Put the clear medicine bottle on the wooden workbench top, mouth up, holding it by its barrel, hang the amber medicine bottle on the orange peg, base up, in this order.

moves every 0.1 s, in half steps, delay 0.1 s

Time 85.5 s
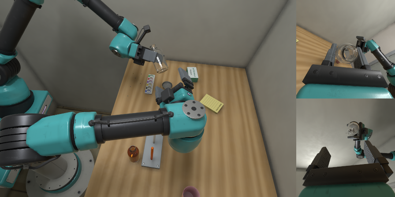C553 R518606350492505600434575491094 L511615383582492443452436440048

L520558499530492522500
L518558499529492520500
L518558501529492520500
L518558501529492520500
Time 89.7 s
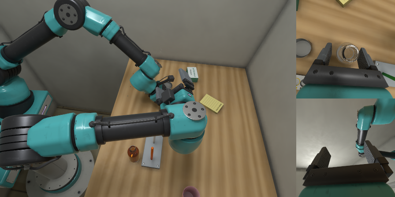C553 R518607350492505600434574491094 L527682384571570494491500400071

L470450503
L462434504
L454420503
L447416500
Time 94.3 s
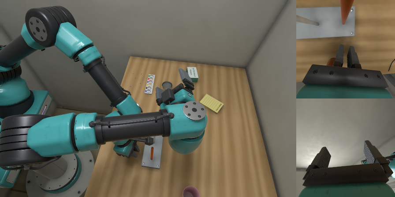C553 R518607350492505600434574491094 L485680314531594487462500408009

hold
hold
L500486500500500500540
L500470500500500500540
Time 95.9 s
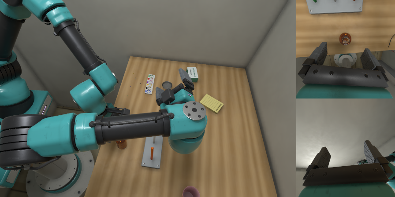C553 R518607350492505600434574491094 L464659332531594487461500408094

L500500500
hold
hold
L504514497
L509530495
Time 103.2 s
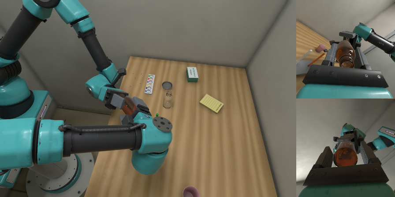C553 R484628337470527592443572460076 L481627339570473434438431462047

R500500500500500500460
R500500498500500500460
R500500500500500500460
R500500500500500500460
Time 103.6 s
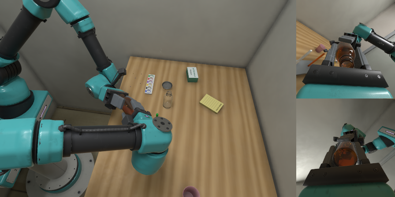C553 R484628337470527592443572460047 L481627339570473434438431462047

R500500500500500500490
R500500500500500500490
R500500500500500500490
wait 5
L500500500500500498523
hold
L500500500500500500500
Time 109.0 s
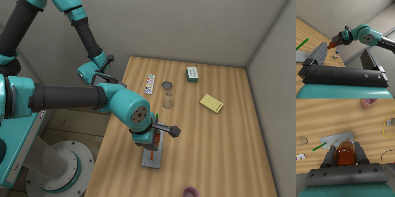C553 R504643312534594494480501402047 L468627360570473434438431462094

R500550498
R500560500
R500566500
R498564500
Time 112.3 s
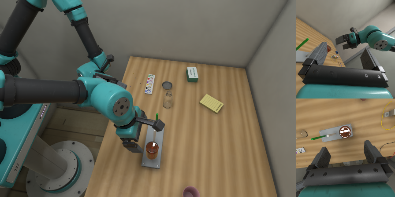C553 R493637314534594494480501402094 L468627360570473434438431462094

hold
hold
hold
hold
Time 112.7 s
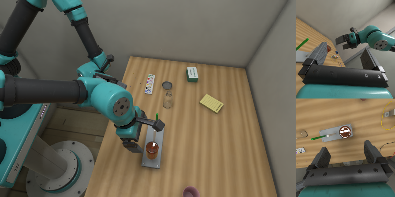C553 R493637314534594494480501402094 L468627360570473434438431462094

done
